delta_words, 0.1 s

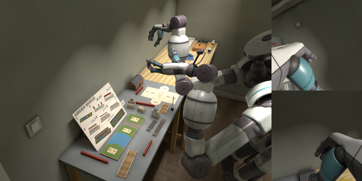R 118 546 1480, -38 92 11, -41 -27 87, 57, tips 21 19 153, 30 97 155, 6 97 154. L 124 449 997, -34 -11 93, 90 -31 29, 119, tips 21 14 152, 30 -130 154, 6 -130 154. Camera 1939, -1 55 84, 100 2 0

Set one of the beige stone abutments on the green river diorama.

R left 19 down 50 near 6 tipaway 6 ccw 14 tipright 3 open 1t499500500i500500500 L right 1 down 1 away 3 tipaway 0t500500500
